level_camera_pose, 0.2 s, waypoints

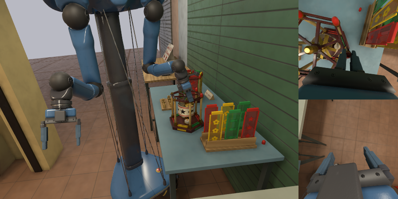R -342 360 463, 0 85 -52, -91 -21 -34, 94. L 211 448 920, 32 95 1, 7 -1 -100, 17. Base. Camera 1447, -4 42 91, 100 9 0
R415590366500585448409479466094 L553612480532595501507499400017 B500500500

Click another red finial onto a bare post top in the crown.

R415590366499585448409478466094 L553612480531595502507499400000
